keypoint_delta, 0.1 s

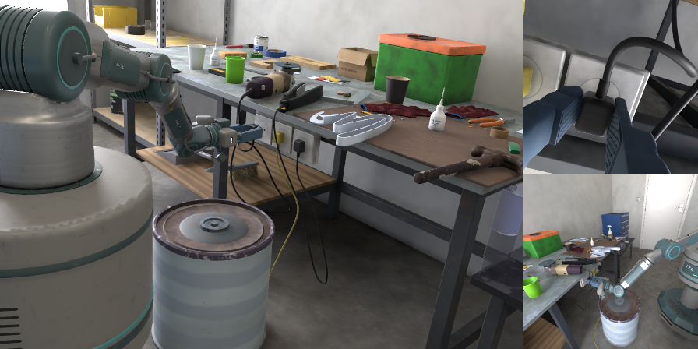R 3 463 1561, 76 0 65, -65 0 76, 29. Camera 1078, 3 37 93, 100 -7 0

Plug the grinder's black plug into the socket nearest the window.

R504500504482500523519500479
